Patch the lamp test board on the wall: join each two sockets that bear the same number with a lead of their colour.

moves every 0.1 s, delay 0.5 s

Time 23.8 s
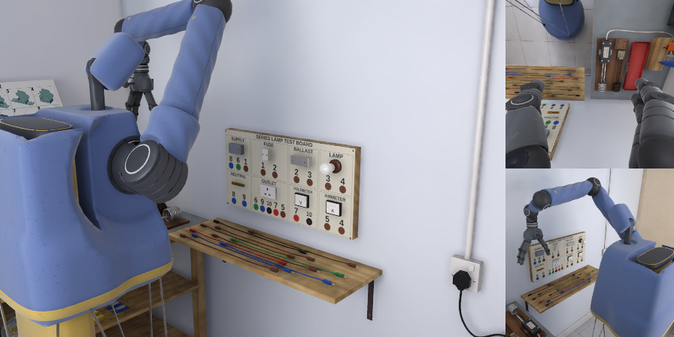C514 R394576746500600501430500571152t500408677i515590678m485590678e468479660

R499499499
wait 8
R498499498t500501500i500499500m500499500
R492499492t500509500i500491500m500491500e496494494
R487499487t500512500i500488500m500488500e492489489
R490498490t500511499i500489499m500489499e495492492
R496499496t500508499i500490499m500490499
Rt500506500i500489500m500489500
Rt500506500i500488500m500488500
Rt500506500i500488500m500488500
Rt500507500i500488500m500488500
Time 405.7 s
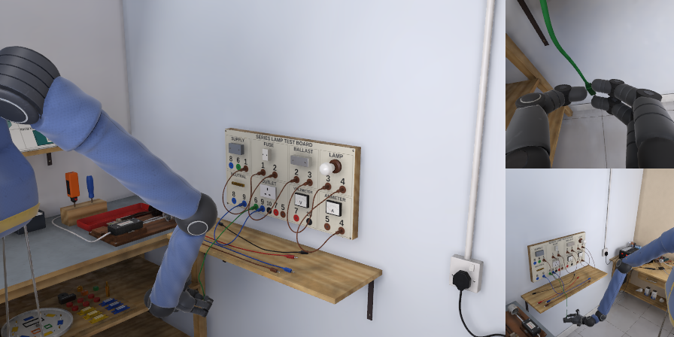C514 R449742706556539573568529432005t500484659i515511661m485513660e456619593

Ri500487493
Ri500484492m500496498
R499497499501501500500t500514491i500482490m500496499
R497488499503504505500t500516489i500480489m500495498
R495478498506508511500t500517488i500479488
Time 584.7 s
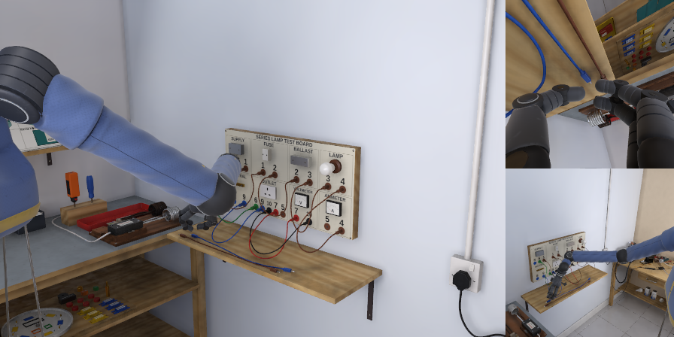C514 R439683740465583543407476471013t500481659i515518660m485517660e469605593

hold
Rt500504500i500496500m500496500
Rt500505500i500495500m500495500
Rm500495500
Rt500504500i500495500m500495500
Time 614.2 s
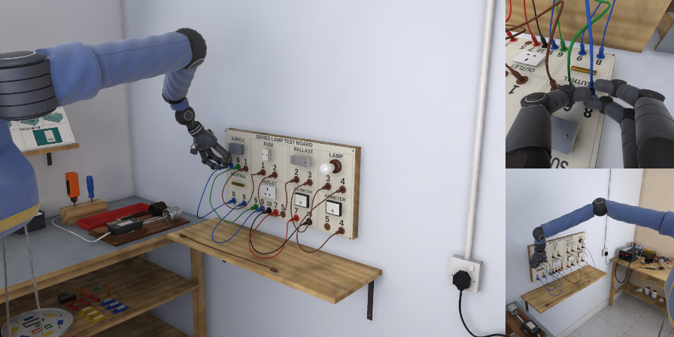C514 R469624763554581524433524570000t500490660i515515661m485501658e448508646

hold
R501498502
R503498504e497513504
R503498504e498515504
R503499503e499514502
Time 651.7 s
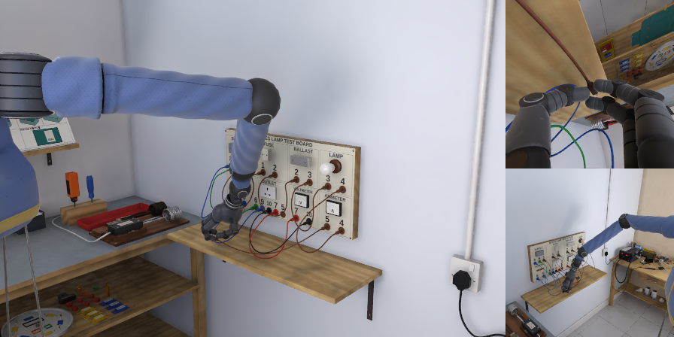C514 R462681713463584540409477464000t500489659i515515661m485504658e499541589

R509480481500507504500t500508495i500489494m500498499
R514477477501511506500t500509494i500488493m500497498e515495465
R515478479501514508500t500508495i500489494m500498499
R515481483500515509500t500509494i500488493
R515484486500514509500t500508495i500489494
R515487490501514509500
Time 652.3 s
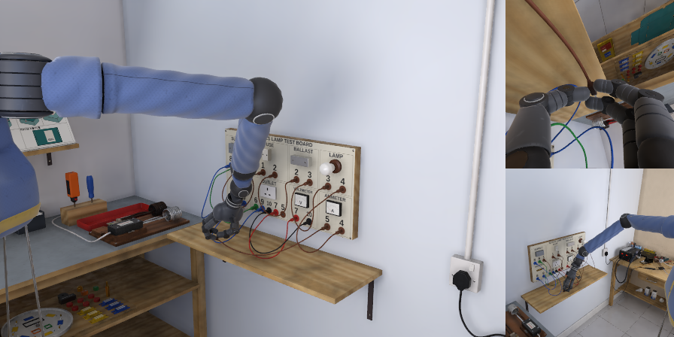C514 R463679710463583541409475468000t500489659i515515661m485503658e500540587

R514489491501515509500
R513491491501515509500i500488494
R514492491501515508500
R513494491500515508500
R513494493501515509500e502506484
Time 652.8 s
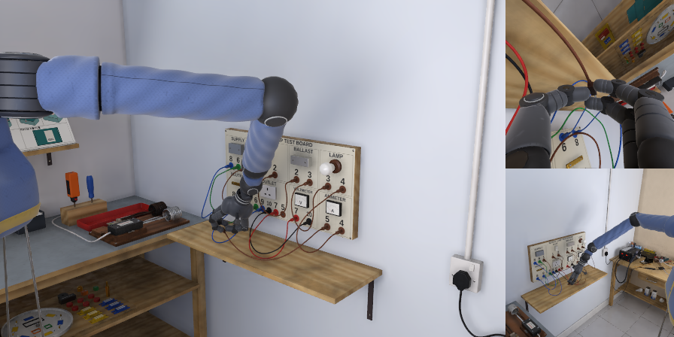C514 R472669701463577552408461492000t500489659i515515661m485502657e508539566

R513496494501515509500
R513496495501514508500
R514497495501515508500
R514497495501515509500
R514497497501515509500
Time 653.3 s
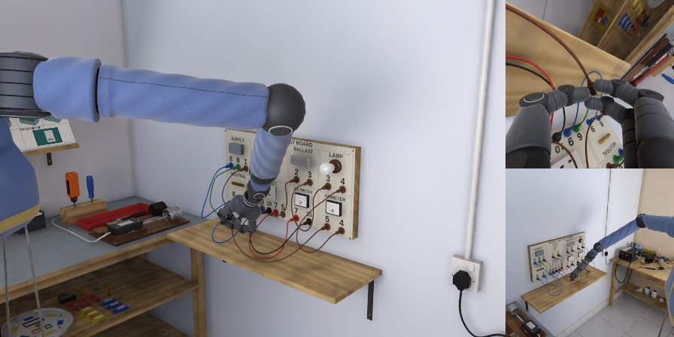C514 R481665697467571563417446517000t500489659i515515661m485502657e511542551

R514497498501515508500
R514498499501515508500
R515498499500515508500
R515499500500515508500e500503499
R514501501501515508500t500509495i500487493m500498499
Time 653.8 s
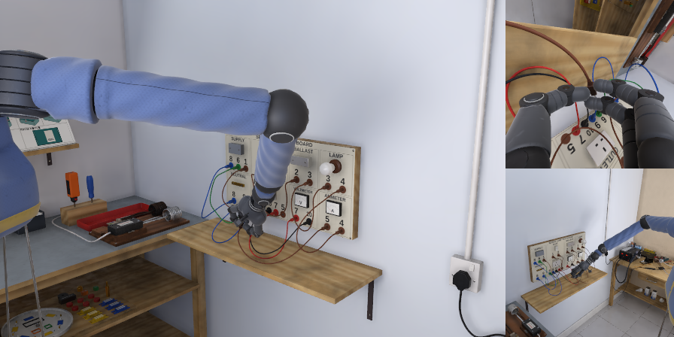C514 R489664695474565572436433538000t500489659i515515661m485502657e512544542

R516502504501515508500t500508495i500488493
R518504506501514508500t500510494i500486492m500497498
R522508512501512507500t500509495i500487493m500498499
R527510518500509504500t500511493i500486492m500497498
R524510519500505502500t500509495i500487493m500498499
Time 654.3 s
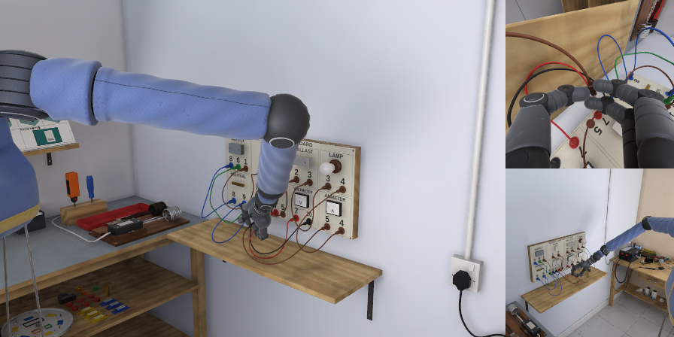C514 R498664695485561578461424552000t500489659i515515661m485502657e512546538

R519509516t500511493i500485492m500497498
R509504509t500512492i500484491m500496497
R502499502t500513491i500486493
Rt500511492i500487494m500497498
Rt500509494i500489495m500499500
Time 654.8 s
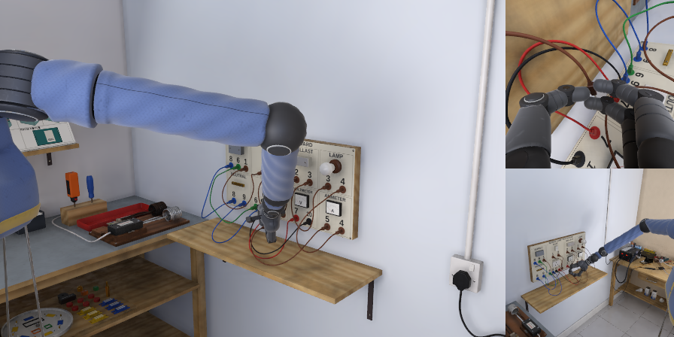C514 R511669702495559580483420558000t500489659i515515661m485502657e510551542

hold
hold
R498499500
R498499500
hold
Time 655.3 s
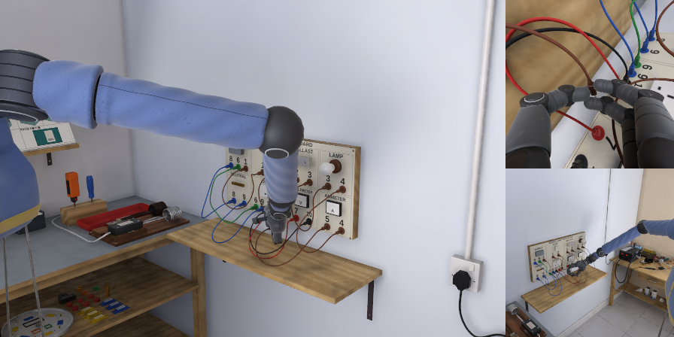C514 R515671706495559580483420558000t500489659i515515662m485501657e509554547

hold
R489492491500499499500
R479486483500496498500e504489487
R474485479500492495500
R472487481500488493500t500510493i500488494m500498498
R475492486499485492500t500510494m500498499
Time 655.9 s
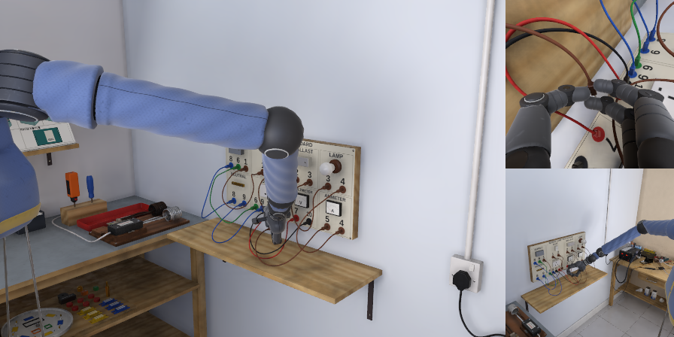C514 R515671706495559580483420558000t500489659i515515662m485502658e509554547

R479494494499484491500t500511493i500487494m500497498
R481496498499484491500t500513492i500485493m500496498
R482496499500484491500t500514490i500484491m500494496
R483497499500484492500t500516489i500482491m500493496
R483498500499485492500t500517487i500481489m500492494e499495513
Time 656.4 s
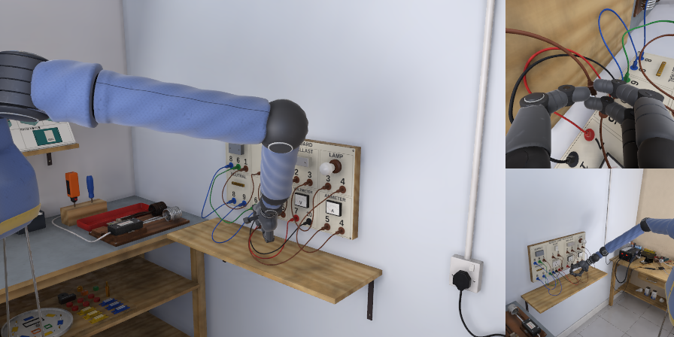C514 R505666698491560580472422555000t500489659i515515662m485502657e511549539

R483499501499485491500t500518486i500480488m500492494e499494517
R482500502499484491500i500479488m500491494
R483503502499484491500
R483503503499484491500
R483504504499485491500
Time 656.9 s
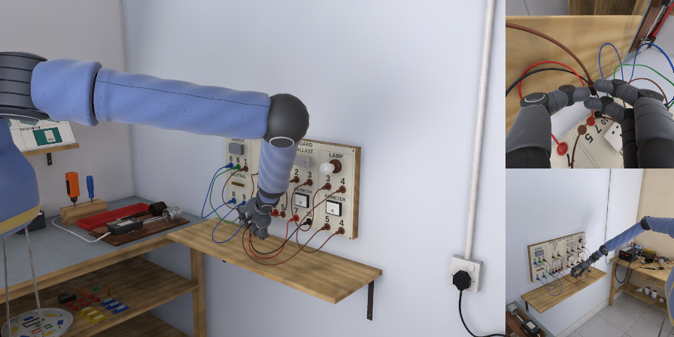C514 R495665696478563574443430543000t500490659i515515662m485501657e512546540

R484504505499485491500
R485505506499485491500
R486505508500485491500e495496529
R486507509499484491500
R488507510499484491500
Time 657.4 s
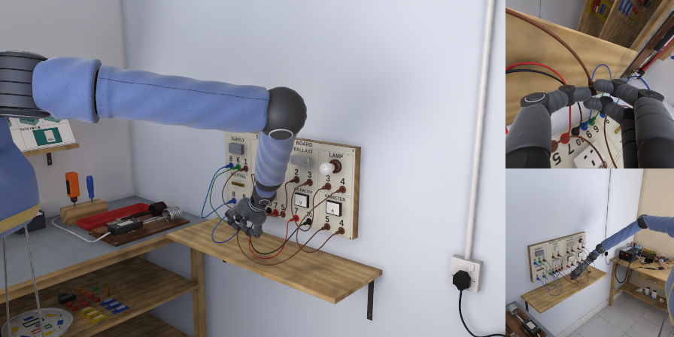C514 R486667697470568567424441526000t500490659i515515662m485501657e511543549

R488508510499485491500
R488511510499485491500
R488515511499485491500
R488519511500486491500
R489522510500489493500
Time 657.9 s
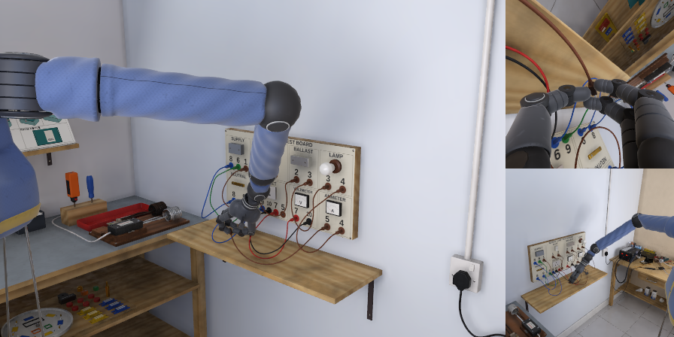C514 R478671701464575555410457499000t500490659i515515662m485500657e509541562

R491523506500492495500e487510529
R495519502500496497500t500517488i500480489m500493495
R498511500t500514491i500483491m500495497
R499505499t500510493i500485492m500498498
R498501499t500509494i500487493m500499499
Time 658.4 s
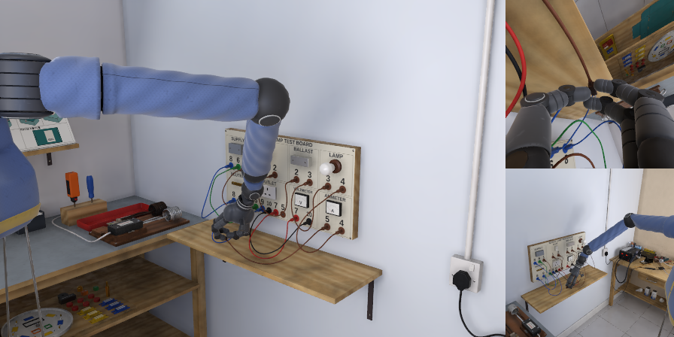C514 R471680707462582544408473472000t500490659i515515662m485500657e503541580

Ri500486493m500498498
Rt500512492i500485492m500496497
Rt500513491i500483491m500495497
Rt500515490i500482490m500493496
Rt500512492i500485493m500494497
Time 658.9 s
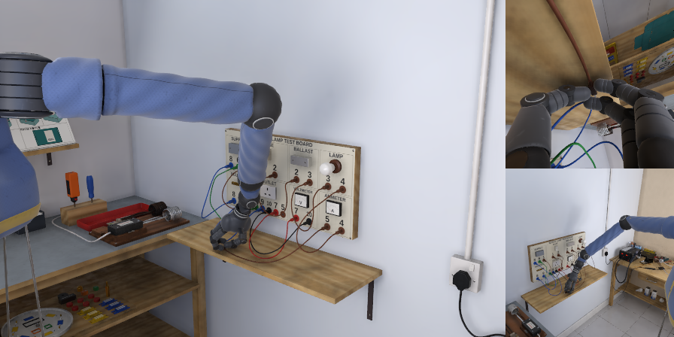C514 R469689709463583541409477465000t500490659i515515662m485501657e499544587

Rt500504498i500495498m500498499
Rt500499500i500501500m500501500
Rt500498500i500502500m500503500
Rt500496500i500504500m500504500
Rt500495500i500505501m500505500
Rt500493499i500509500m500513501
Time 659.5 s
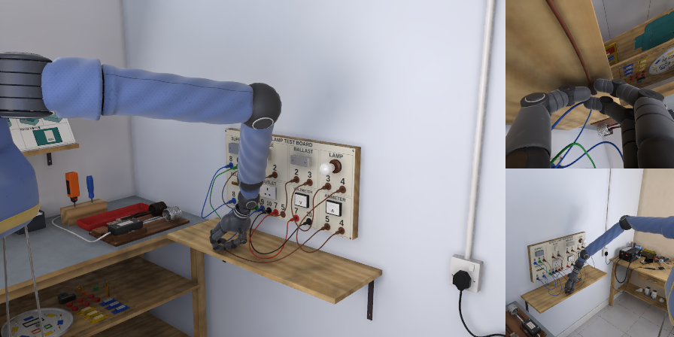C514 R469689709463584541409477465000t500490659i515515662m485501657e499544587

Ri500508499m500512502
Rm500509502
R499498500i500498499
Ri500494500m500502501
Ri500494500
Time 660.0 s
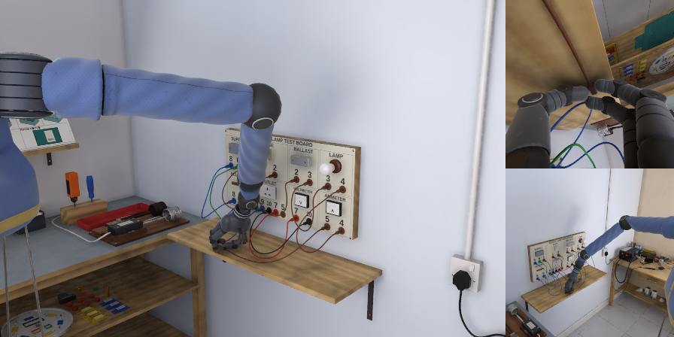C514 R469689709463584541409477465003t500486660i515518661m485505658e499544587

R499496499i500496500
R499491499m500501500
R499485500
R499481499500496499500e501495499
R499478498500491499500e501497498
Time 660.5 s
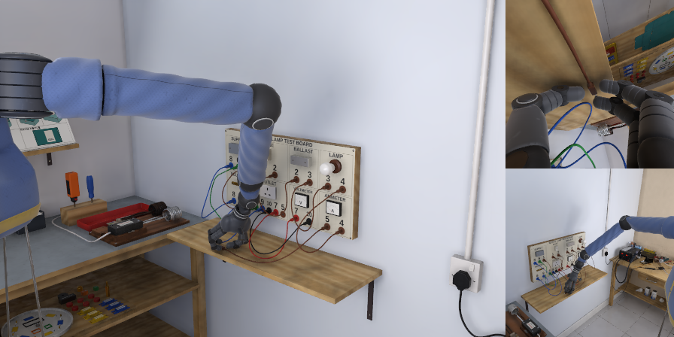C514 R469689709463583541409477465016t500481658i515522660m485517660e499544587

R499476497500489500500
R499476498501490500500
R499476498501490499500
R498479498500490499500
R498486499500494500500
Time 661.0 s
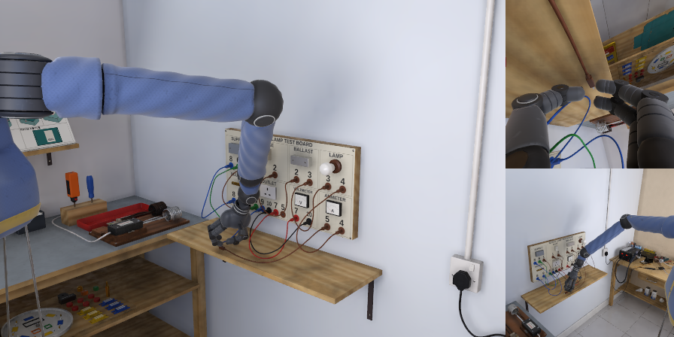C514 R469684709463584540410478463015t500481659i515518660m485518660e500541586

R498494500
R499498499
hold
hold
hold
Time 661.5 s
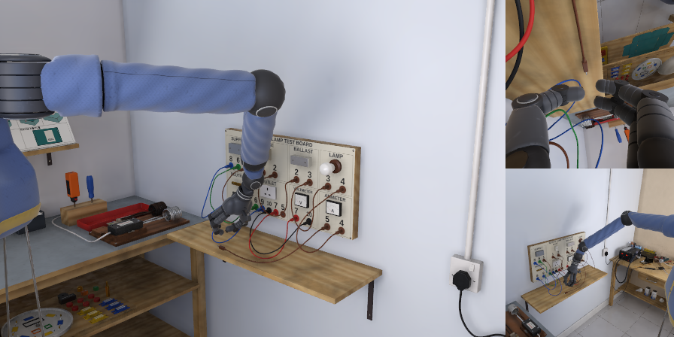C514 R469672707457584534418479446015t500481659i515518660m485518660e501535585

hold
R498498498
hold
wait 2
R498513501500498500500
R498527502499497500500
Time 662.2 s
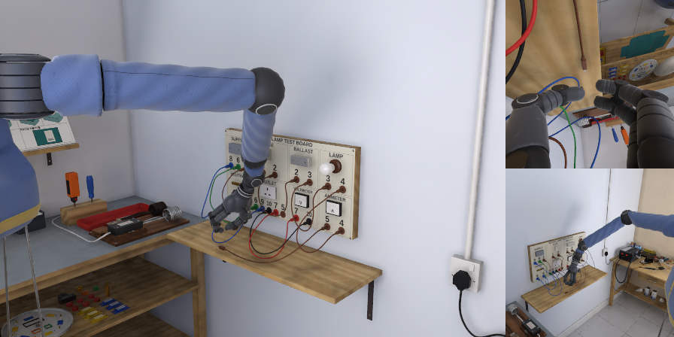C514 R469671707456584533419479445015t500481659i515518660m485518660e501534586

R498532503499498500500
R498529503500498500500e488520518
R499522501
R499514500
R499509498
R499504499
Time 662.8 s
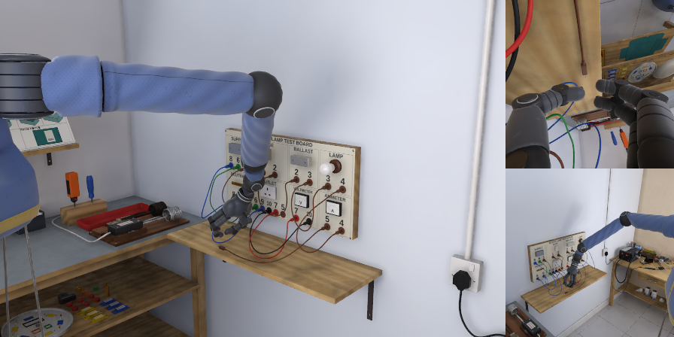C514 R469677708455584531421478443015t500481659i515518660m485518660e499538589

R499501500
hold
hold
Rt500505500i500495500m500495500
hold
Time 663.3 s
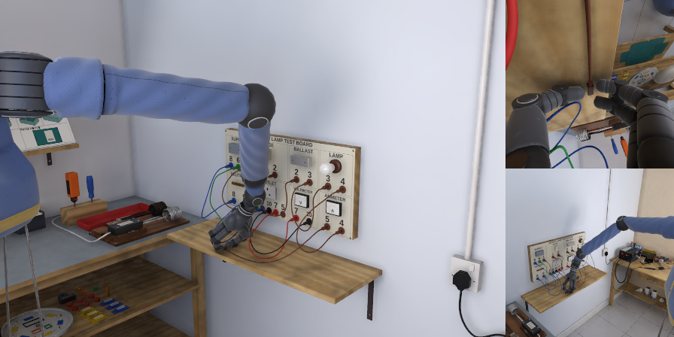C514 R469689708454584530422478442015t500481659i515518660m485518660e496545594

Rm500495500
Rt500503500i500496501m500495500
Rt500503500i500496501m500495500
Rt500503500i500496501m500495500
Rt500501500i500499500m500496500
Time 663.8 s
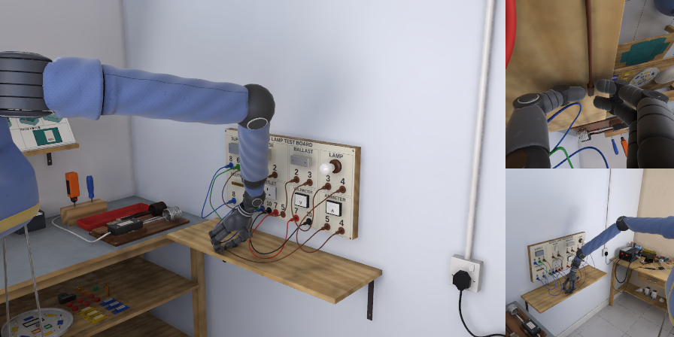C514 R469690709454584530422478442013t500482658i515518660m485517660e495545594

Rt500503497i500496498m500498498
Rt500507494i500492496m500495496
Rt500511492i500489495m500493494
Rt500510494m500494496
Rt500510494i500488496m500495498
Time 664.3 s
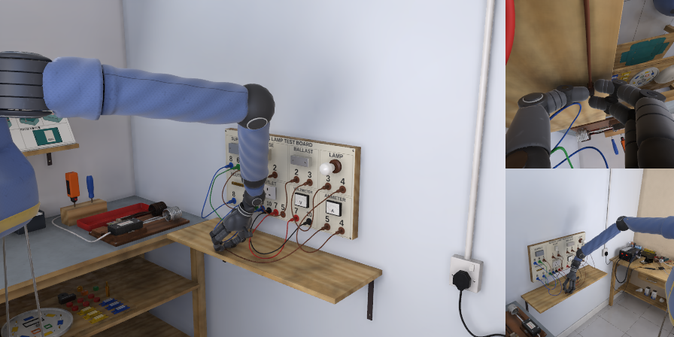C514 R468689708454584530422478442002t500488659i515516660m485508660e495545594

R499497499t500510494
R499492499t500511494
R499485499t500510494m500497499
R499476499t500507496i500490496m500499500
R498478499t500504497i500492497m500501501
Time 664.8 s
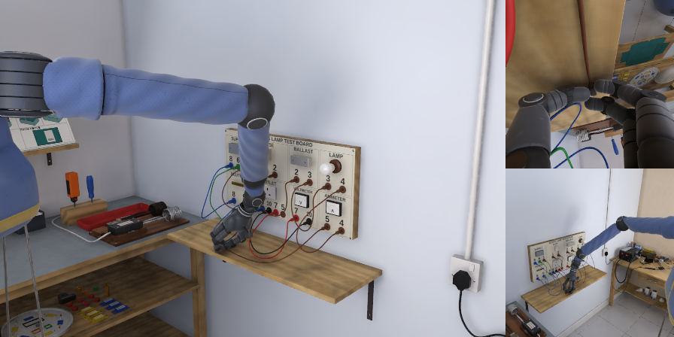C514 R469690709454584530422478442000t500489657i515516659m485502656e495545594

R498488499
hold
Rt500506496
hold
hold
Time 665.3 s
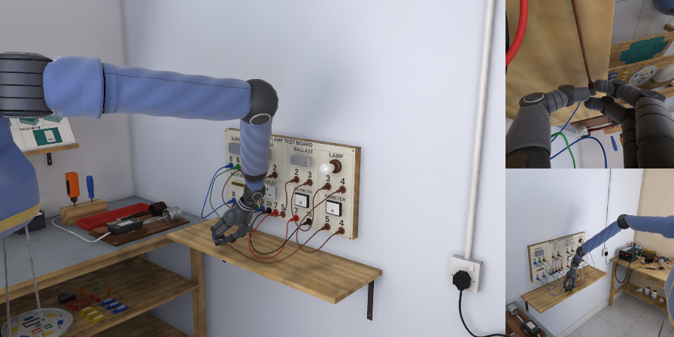C514 R469683708455584531421479442000t500489659i515515660m485502657e497542592

R504488492500504503500t500507496i500492497m500499500
R509478486500509506500t500508495i500491496m500498499
R513477483500513507500t500509494i500490495m500497498
R511480485500514508500t500508495i500490496m500498499
R510484488500514509500t500510494i500489495m500497498
